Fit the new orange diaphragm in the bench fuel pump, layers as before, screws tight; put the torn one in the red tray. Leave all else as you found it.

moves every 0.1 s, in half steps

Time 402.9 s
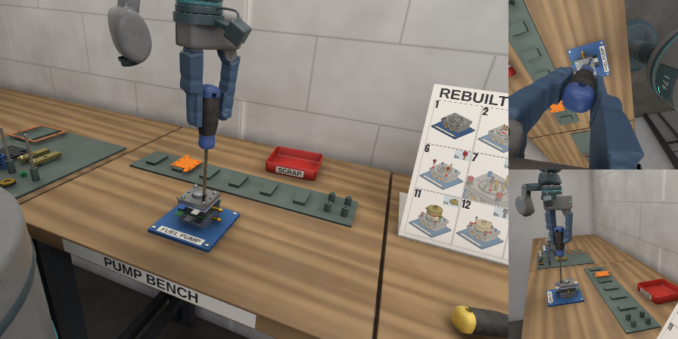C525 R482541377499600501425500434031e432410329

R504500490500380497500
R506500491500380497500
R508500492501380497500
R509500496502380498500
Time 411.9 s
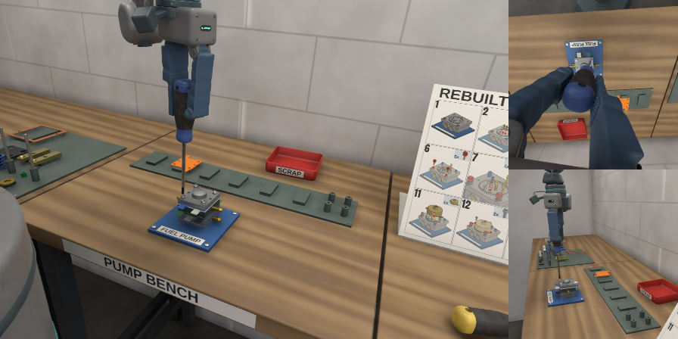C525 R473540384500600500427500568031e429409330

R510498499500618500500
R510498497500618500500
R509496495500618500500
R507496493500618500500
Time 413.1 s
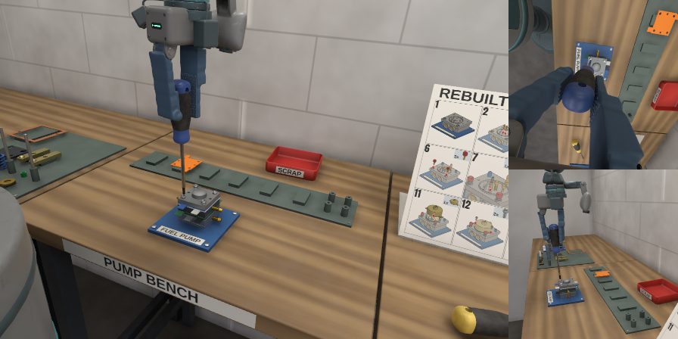C525 R477540383500600500553500585031e430409330

R497498499
R495500499
R495504499
R496508498500492500500
R494506501500452500500
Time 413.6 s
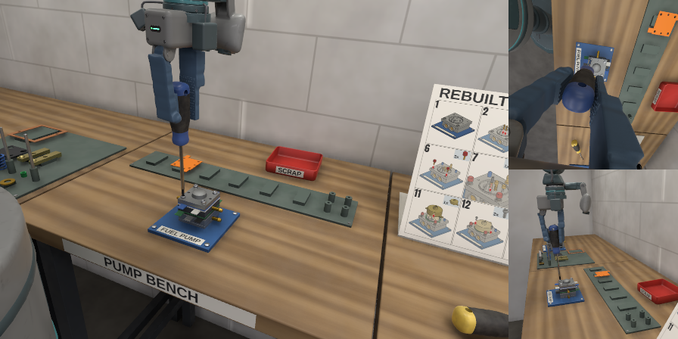C525 R476541383500600500551500586031e431410331

R491502505500408500500
R489500505500382500500
R488500503500378500500
R486500500500378500500
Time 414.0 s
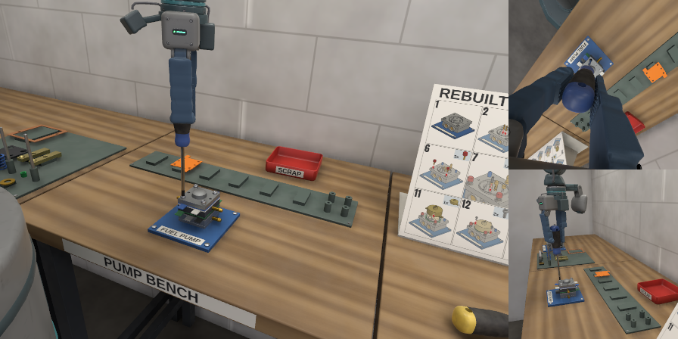C525 R475542384500600500481500598031e431410332

R486500497500376500500
R487500494500376500500
R489500492502376501500
R489500491500378500500
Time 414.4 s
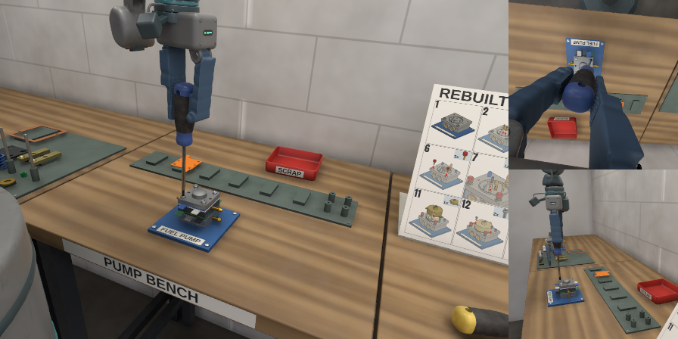C525 R473541384500600500413500549031e429409331

R492500489500378500500
R494500487500376500500
R497500486500376500500
R498500488500378498500
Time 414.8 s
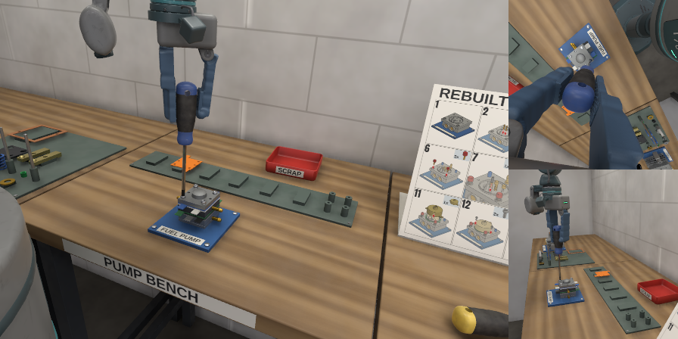C525 R472541382499600501407500464031e429409329

R501500487499378497500
R503500488499376497500
R506500489500376500500
R508500490501378497500
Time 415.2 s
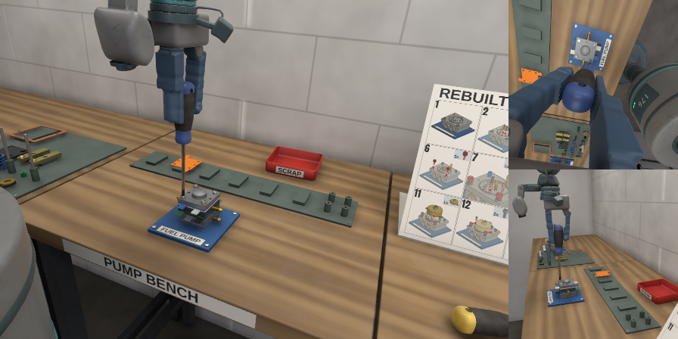C525 R473541380499600500467500406031e429409329

R508500493501378497500
R510500497502376498500
R510500499500384498500
R506500500501426498500
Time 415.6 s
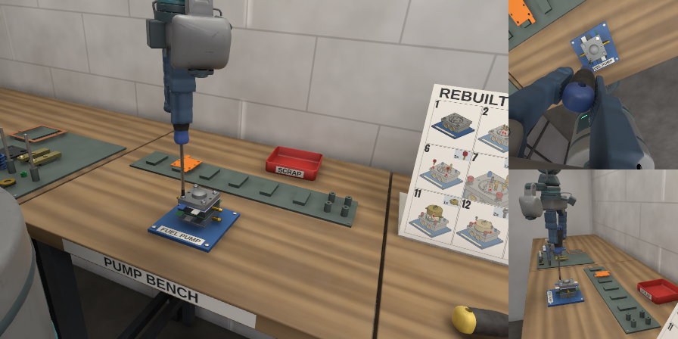C525 R474541379499600500541500409031e430409329

R501500498502470497500
hold
hold
R501494498
